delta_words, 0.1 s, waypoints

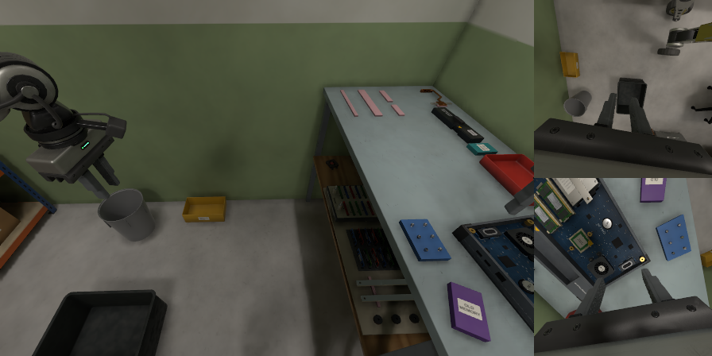R 492 331 235, 0 100 0, -98 0 21, 64. L -319 331 292, 1 100 1, -12 2 -99, 24. Base. Camera 1309, 0 72 69, 100 0 0

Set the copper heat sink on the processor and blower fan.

R right 1 tipaway 0 L right 0 cw 1 B613499491
